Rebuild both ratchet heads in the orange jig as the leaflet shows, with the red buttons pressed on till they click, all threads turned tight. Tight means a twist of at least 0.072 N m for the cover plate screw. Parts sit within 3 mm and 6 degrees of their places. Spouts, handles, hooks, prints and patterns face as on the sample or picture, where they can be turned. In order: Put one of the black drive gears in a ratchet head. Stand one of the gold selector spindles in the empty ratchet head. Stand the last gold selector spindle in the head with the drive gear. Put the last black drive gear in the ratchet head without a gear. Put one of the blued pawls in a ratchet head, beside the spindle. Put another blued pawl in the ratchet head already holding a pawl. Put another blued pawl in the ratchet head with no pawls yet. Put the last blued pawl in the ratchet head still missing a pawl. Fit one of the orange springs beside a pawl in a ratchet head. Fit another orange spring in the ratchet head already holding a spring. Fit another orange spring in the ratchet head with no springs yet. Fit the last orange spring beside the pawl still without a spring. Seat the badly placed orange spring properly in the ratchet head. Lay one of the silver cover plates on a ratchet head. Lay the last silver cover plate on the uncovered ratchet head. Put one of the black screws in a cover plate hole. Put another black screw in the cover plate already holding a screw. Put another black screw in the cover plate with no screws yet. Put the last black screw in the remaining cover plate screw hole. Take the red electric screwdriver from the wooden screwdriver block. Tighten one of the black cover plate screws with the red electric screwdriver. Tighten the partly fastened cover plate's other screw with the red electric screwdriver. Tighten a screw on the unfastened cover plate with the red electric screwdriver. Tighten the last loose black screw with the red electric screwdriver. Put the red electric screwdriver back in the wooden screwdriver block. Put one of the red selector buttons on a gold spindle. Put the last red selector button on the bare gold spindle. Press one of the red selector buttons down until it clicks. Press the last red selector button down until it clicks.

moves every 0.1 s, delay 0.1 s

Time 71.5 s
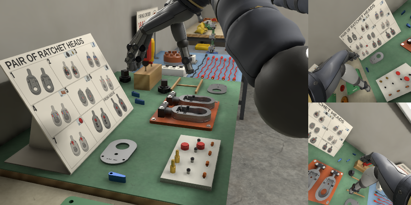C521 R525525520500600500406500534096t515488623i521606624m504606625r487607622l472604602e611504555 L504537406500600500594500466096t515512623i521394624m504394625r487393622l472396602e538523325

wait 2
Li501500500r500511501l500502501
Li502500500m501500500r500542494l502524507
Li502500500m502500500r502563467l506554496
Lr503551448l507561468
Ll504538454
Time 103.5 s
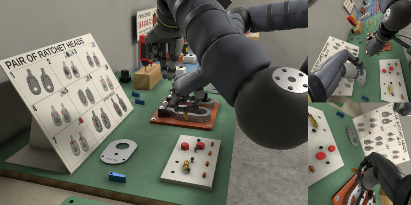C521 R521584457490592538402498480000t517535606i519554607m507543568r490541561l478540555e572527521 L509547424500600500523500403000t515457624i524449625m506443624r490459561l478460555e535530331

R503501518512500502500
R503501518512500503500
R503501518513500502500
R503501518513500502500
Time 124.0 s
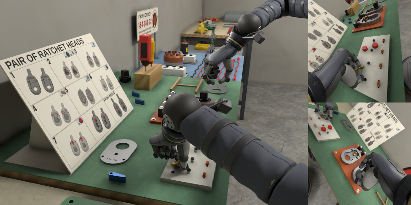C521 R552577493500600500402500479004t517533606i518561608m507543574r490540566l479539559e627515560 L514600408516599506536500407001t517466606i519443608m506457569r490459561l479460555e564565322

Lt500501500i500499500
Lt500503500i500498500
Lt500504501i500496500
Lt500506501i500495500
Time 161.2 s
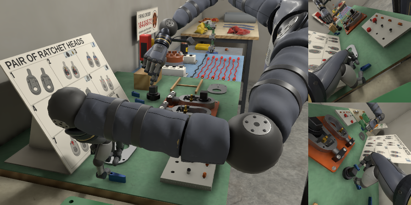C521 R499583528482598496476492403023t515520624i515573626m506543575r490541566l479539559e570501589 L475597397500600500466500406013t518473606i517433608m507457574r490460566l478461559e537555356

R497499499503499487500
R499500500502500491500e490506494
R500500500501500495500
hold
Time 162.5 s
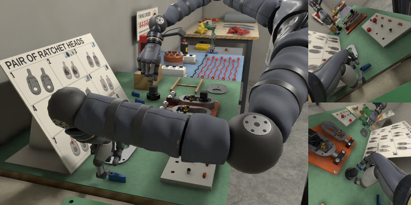C521 R499583527500600500465500406023t515520624i515573626m506543575r490541566l479539559e566502587 L475597397500600500466500406013t518473606i517433608m507457574r490460566l478461559e537555356

R499508499e500505502
R500512500
R500513500
R500511500
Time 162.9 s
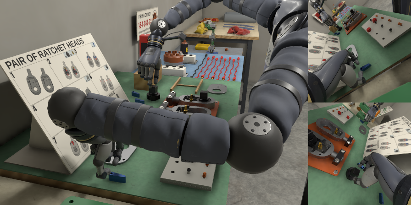C521 R498587527500600500463500407023t515520624i515573626m506543575r490541566l479539559e565505587 L475597397500600500466500406013t518473606i517433608m507457574r490460566l478461559e537555356

R500507500
R500503500
hold
hold
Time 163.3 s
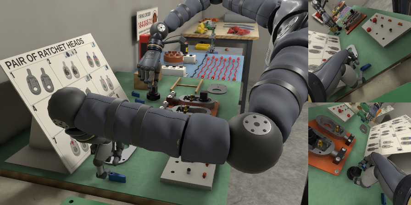C521 R498589527500600500463500407023t515520624i515573626m506543575r490541566l479539559e564506587 L475597397500600500466500406013t518473606i517433608m507457574r490460566l478461559e537555356

Rt500504500i500494499
hold
Rt500504501i500494500
Rt500503500i500496500
Rt500504500i500496500
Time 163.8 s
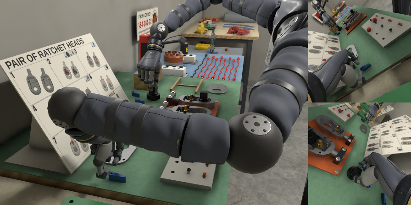C521 R498589527500600500463500407015t515525624i515566625m506543575r490541566l479539559e564506587 L475597397500600500466500406013t518473606i517433608m507457574r490460566l478461559e537555356

Rt500505500i500495500
Ri499500500
Rt500501500i500499500
Rt500508497i501491497m500500498r500500499l500500499
Rt501516495i503483494m500500497r500500497l501500497
Rt502520493i504479492m500500497
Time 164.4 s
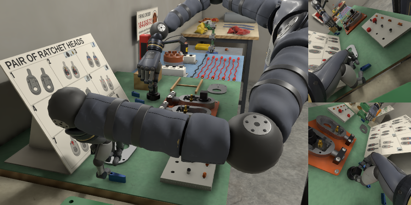C521 R498589527500600500463500407010t515529624i515564625m506543573r490540564l479539558e564506587 L475597397500600500466500406013t518473606i517433608m507457574r490460566l478461559e537555356

Rm500500497r500500497
Rt502520494i503480493m500500497r500500497l501500497
Rm500500497
R501497500m500500497r500500497
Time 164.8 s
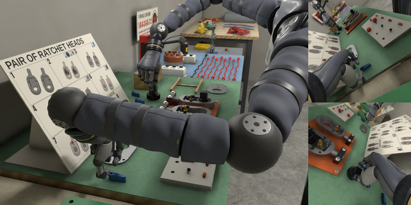C521 R498589527500600500463500407010t515529624i517563625m507544569r490540561l479539555e564506587 L475597397500600500466500406013t518473606i517433608m507457574r490460566l478461559e537555356

R501492500m500500497r500501497l500500498 L500500500
R500484500
R500473499500501501500m500500497r500501498l500501498
R505464494
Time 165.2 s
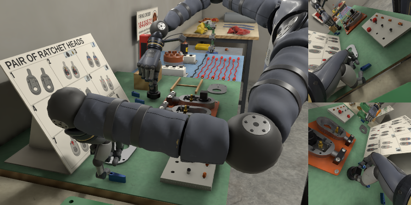C521 R498585527500600500463500407010t515529624i516564625m507544566r490541558l479539553e566503587 L474597398500600500466500406013t518473606i517433608m507457574r490460566l478461559e537555356

R511460486500499500500t503520494m500500497r499501498
R518464477
R524474467500498500500m500501499l500501499
R529485462500498500500
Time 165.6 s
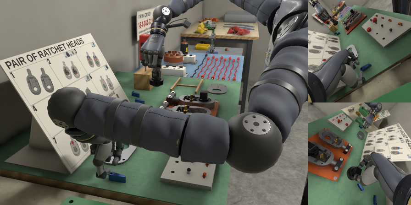C521 R504571520500600500463500407010t515529624i516564625m507544563r490542556l479540552e570492585 L474597398500600500466500406013t518473606i517433608m507457574r490460566l478461559e537555356

R531493460500498500500
R531497459500498500500
R531499459500498500500
R531499459499498500500
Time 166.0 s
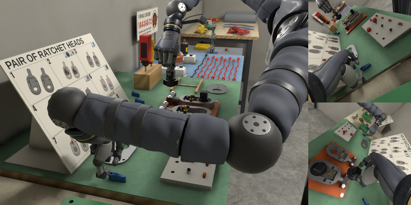C521 R517568502500600501466501406010t515529624i516564625m507545563r490542556l478541551e569482576 L474597398500600500466500406013t518473606i517433608m507457574r490460566l478461559e537555356

R531499459499498500500
R531500461500498499500
R529501463500498499500
R523508470500498500500
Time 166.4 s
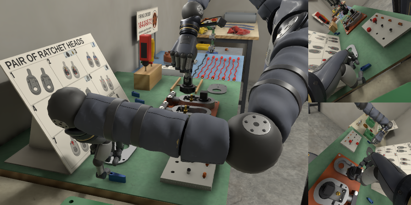C521 R530569485500600501469501405010t515529624i516564625m507545563r490542556l478541551e566471561 L474597397500600500466500406013t518473606i517433608m507457574r490460566l478461559e537555356

R514517481
R507523491
R502524498499500500500
R501519501
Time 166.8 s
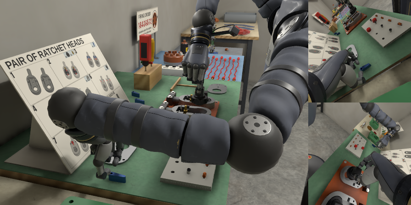C521 R535577477500600501471501404010t515529624i516564625m507545563r490542556l478541551e560471550 L474597397500600500466500406013t518473606i517433608m507457574r490460566l478461559e537555356

R501511500
R501504500
Rt503520493m500501499r500501500l500501500
hold
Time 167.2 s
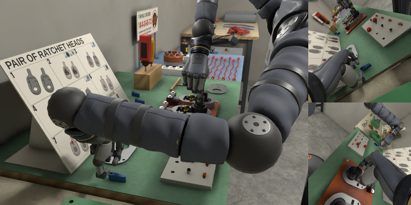C521 R536582478500600500471500404010t515529624i516564625m507545563r490542556l478541551e558472548 L474597397500600500466500406013t518473606i517433608m507457574r490460566l478461559e537555356

hold
R499498499
hold
R499500499
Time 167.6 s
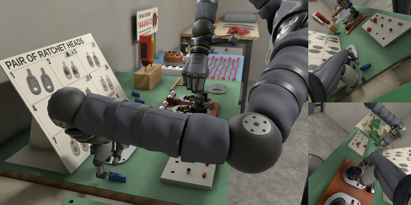C521 R535582477500600500471500404010t516529624i516564625m507545562r490543556l478542551e558472548 L474597397500600500466500406013t518473606i517433608m507457574r490460566l478461559e537555356

R500503500
R500507500
R501510500
R500508500
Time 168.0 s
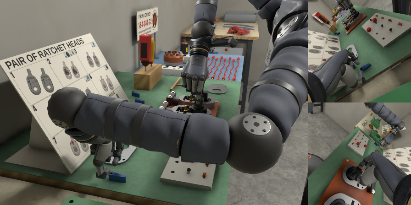C521 R535585477500600500471500404010t516529624i516564625m507545562r490543556l478542551e556474547 L474597397500600500466500406013t518473606i517433608m507457574r490460566l478461559e537555356

R500505500
hold
hold
hold
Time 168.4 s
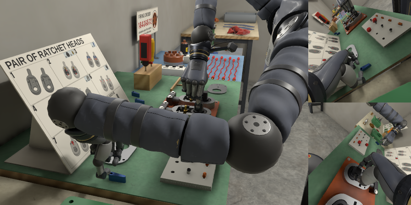C521 R535587477500600500471500404011t516529624i516564625m507545562r490543556l478542551e555475546 L474597397500600500466500406013t518473606i517433608m507457574r490460566l478461559e537555356

R500500500t502510497i501490497
Rt500499500i500499500
Rt500499500i500502500
Rt500498500i500503500
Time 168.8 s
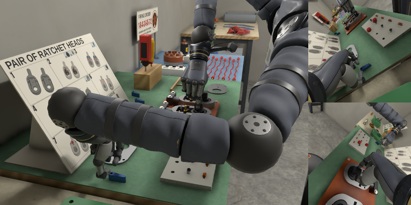C521 R535587477500600500471500404014t516526624i516565625m507545562r490543556l478542551e555475546 L475597397500600500466500406013t518473606i517433608m507457574r490460566l478461559e537555356

Rt500497500i500504500
Rt500495500i500506500m500499503r500499502l500499501
Rt499495500i499505500m500498507r500499504l500500503
Rt499497500m500498507l500499503
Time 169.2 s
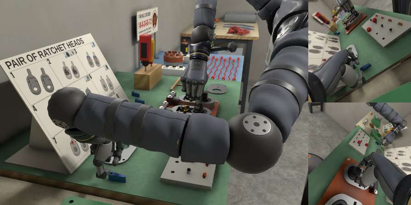C521 R535587477500600500471500404021t516522624i516571625m507544567r490542559l478541553e555475546 L475597397500600500466500406013t518473606i517433608m507457574r490460566l478461559e537555356

Rm500499507r500499506l501498506
Rm500500505r500499505
R501497500m500500504r500499505l500500503
R501491500r500500502l500500502
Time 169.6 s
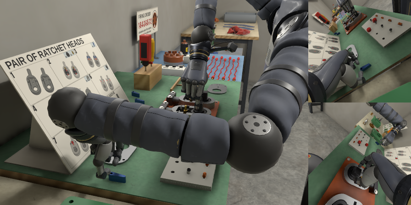C521 R535586477500600500471500404022t515521624i515572625m507543573r490541564l478539558e555475546 L474597397500600500466500406013t518473606i517433608m507457574r490460566l478461559e537555356

R500487500r500500502
R500486500
R500489500l501500501
hold
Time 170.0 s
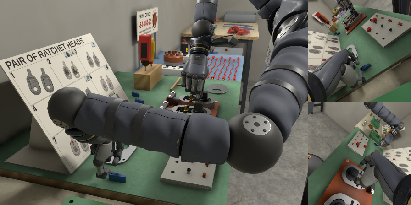C521 R535581477500600500471500404022t515521624i515572625m507543574r490541566l478539559e559472548 L475597397500600500466500406013t518473606i517433608m507457574r490460566l478461559e537555356

R500498500
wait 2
Rt500499500i500502500
Rt499492502i499510502
Rt499481501i499522501
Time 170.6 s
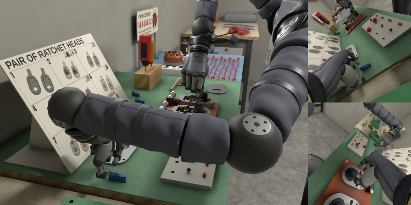C521 R535581477500600500471500404023t515521624i515573625m507543574r490541566l479539560e559472549 L475597397500600500466500406013t518473606i517433608m507457574r490460566l478461559e537555356

Rt500473499i500528498
Rt501475497i501523496
Ri501513497
hold
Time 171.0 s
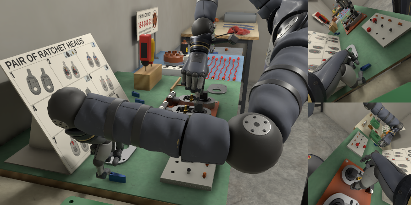C521 R535581477500600500471500404066t515492624i515603624m507543574r490541566l479539560e559472549 L474597397500600500466500406013t518473606i517433608m507457574r490460566l478461559e537555356

hold
hold
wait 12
R499499501t500512502i500487502 L500502501
R497498504501502500500t500516500i500481497 L501504501
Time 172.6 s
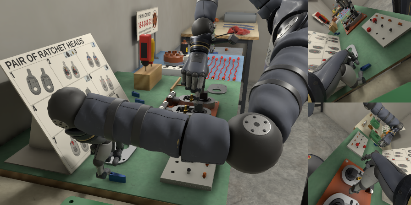C521 R535580477500600500471500404068t515490623i515603624m507543574r490541566l479539560e559472549 L474597398500600500466500406013t518473606i517433608m507457574r490460566l478461559e537556356

R490496511502506501500t500516497i500483495 L501508501
R482495518503509503500t500512491i500487485 L501511500
R474494525504513503500t500512484i501489486 L500510500
R471495527505515503500t500510486i501489490 L500506500
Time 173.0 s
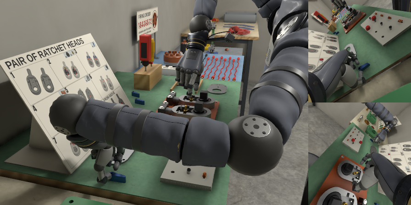C521 R528579485497600505458503409036t516511616i516579611m507543574r490541566l479539560e563468548 L475601398500600500466500406013t518473606i517433608m507457574r490460566l478461559e537557356

R480497518504510502500t500511491i501490497 L500503500
Rt501511496i501494499
R500500501t502510499i501495500 L500500500
Rt501502500i501496500
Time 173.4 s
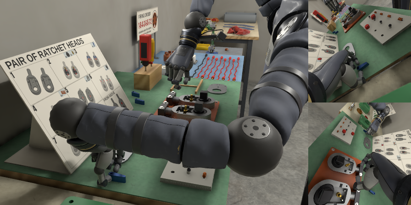C521 R522578490496600508450505413018t517524606i517570608m507543574r490541566l479539560e564466546 L475602398500600500466500406013t518473606i517433608m507457574r490460566l478461559e538557356

Rt500499500
Ri500498500
Rt500503500
Rt500500499i500499500
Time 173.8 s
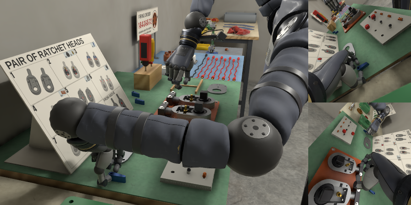C521 R522578490496600508451505413016t517524606i517567608m507543574r490541566l479539560e564466546 L475602398500600500466500406013t518473606i517433608m507457574r490460566l478461559e537557356

Rt500503499i500496498m500500499r500500499l500500499
R500499500t500500499i500499500m500501500l500499500
Rt500503500i500497499m500500499l500500499
Rt500501501i499502501m500500501r500499500l500500501
Ri500502500
